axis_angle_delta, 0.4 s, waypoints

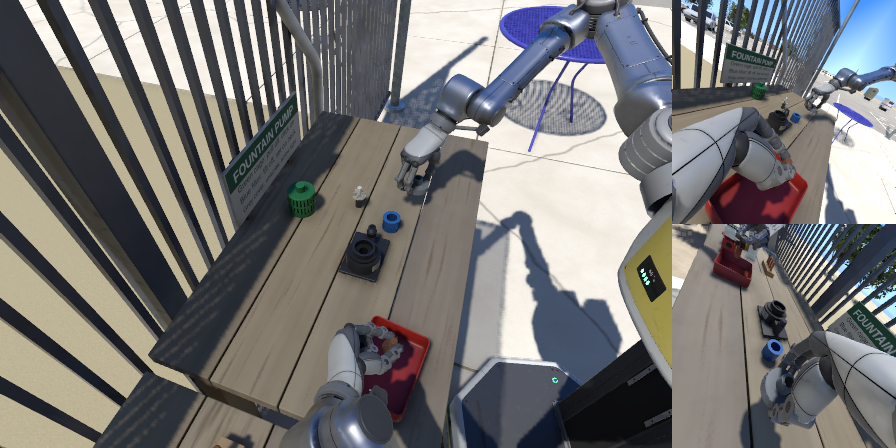R 471 -403 77, 0 0 -100, 79 62 0, 50, tips 13 16 134, 26 83 135, 7 83 136, -11 46 60. L 544 58 121, -72 -45 -53, -53 85 0, 1, tips 17 -38 134, 17 -62 135, 7 -49 68, -11 -46 60. Camera 604 348 729, 7 -67 -74, -100 -9 -1

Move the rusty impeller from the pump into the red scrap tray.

right position: 0.0 0.0 0.0; gripper: 3.5; thumb: 0.2 3.6 -1.0; index: -0.2 -2.0 -0.5; middle: 0.0 -1.6 -0.4; ring: 0.0 0.0 0.0
left position: 0.1 0.0 -0.7; rotation: 0.58 -0.23 -0.78 0.2; gripper: 0.0; thumb: 0.1 -1.1 -0.4; index: 0.2 1.1 -0.4; middle: 0.0 0.1 0.0; ring: 0.0 0.0 0.0
